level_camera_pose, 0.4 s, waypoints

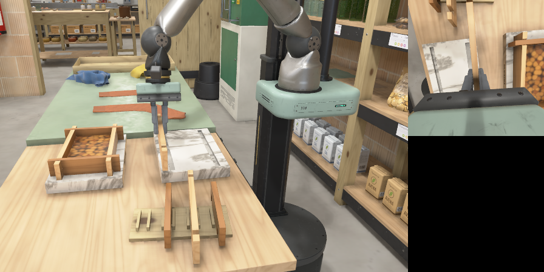R -112 334 842, 4 97 -25, -98 -1 -18, 12. Camera 443, 0 39 92, 100 -1 0
R472584461504597475402499482012

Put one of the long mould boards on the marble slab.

R473589480504597475402499480000
